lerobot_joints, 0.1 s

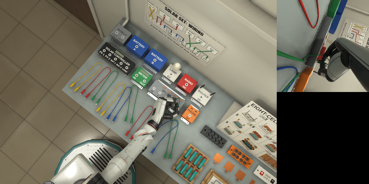R joints 0 25 123 2 -50 -59, 767 -12 64, 80 -49 -34, 52 85 -1, 0, tips 24 53 155, 26 78 157, 9 64 89, -14 61 79, -31 59 72. Torso joints 431. Base. Camera 496 43 1404, 12 11 -99, 72 -70 1
{"j1.pos": 0.4, "j2.pos": 25.4, "j3.pos": 122.7, "j4.pos": 2.5, "j5.pos": -49.8, "j6.pos": -59.3, "grip.pos": 0, "thumb_x.pos": 24.3, "thumb_y.pos": 53.3, "thumb_z.pos": 154.7, "index_x.pos": 26.0, "index_y.pos": 78.3, "index_z.pos": 156.8, "middle_x.pos": 9.3, "middle_y.pos": 63.9, "middle_z.pos": 88.6, "ring_x.pos": -14.2, "ring_y.pos": 61.1, "ring_z.pos": 79.2, "little_x.pos": -31.1, "little_y.pos": 59.0, "little_z.pos": 71.9, "t1.pos": 430.7, "forward.pos": 0.0, "left.pos": 0.0, "turn_left.pos": 0.0}

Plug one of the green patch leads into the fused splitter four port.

{"j1.pos": 0.4, "j2.pos": 25.8, "j3.pos": 122.8, "j4.pos": 2.7, "j5.pos": -50.3, "j6.pos": -59.3, "grip.pos": 0, "thumb_x.pos": 25.0, "thumb_y.pos": 58.8, "thumb_z.pos": 152.3, "index_x.pos": 27.0, "index_y.pos": 72.4, "index_z.pos": 153.8, "middle_x.pos": 9.3, "middle_y.pos": 63.9, "middle_z.pos": 88.5, "ring_x.pos": -14.6, "ring_y.pos": 60.8, "ring_z.pos": 79.3, "little_x.pos": -30.3, "little_y.pos": 58.7, "little_z.pos": 72.4, "t1.pos": 430.7, "forward.pos": 0.0, "left.pos": 0.1, "turn_left.pos": 0.0}
